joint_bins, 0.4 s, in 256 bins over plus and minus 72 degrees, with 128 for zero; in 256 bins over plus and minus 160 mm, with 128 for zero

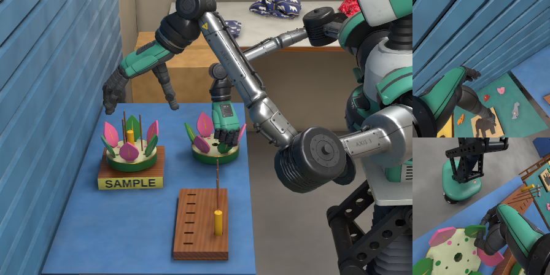R joints 66 74 -83 92 104 -72 -102, 399 -386 885, 14 -25 -96, -37 88 -29, 3, tips 18 31 107, 19 54 109, 7 44 63, -10 43 56, -22 42 51. L joints 90 41 -44 87 59 -104 30, 556 246 1306, 1 0 -100, -100 0 -1, 96, tips 15 12 123, 21 -106 124, 4 -106 125, -13 -107 122, -28 -104 102. Torso joints 336. Base. Camera 396 1381 1831, 3 -88 -47, -100 -3 -1

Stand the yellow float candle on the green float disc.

128 128 128 128 128 128 128 57 127 123 128 127 136 128 128 127 134 128 127 132 128 127 132 128 128 128 128 128 128 128 255 128 128 128 128 128 128 128 128 128 128 128 128 128 128 128 128 128 128 128
